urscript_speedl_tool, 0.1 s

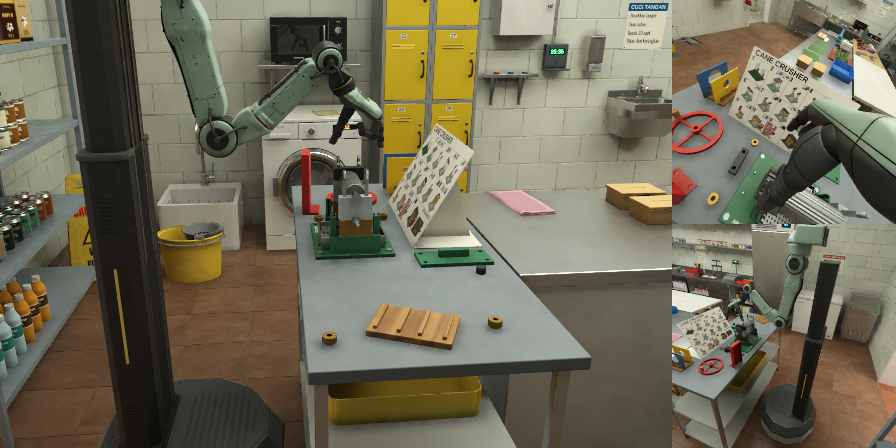R 60 344 1659, -16 96 22, 98 12 19, 81, tips 20 -12 148, 20 125 148, 8 52 89, -14 49 79. Base. Camera 1460, 0 33 94, 100 0 0

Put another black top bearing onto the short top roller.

speedl(in_tool([0.078, 0.062, 0.217, 0.02, -0.36, -0.09]), a=5)
rq_move(76)
set_thumb([0.000, 0.000, 0.000])
set_index([0.000, 0.000, 0.000])
set_middle([0.000, 0.000, 0.000])
set_ring([0.000, 0.000, 0.000])
set_base([0.000, 0.000, 0.00])
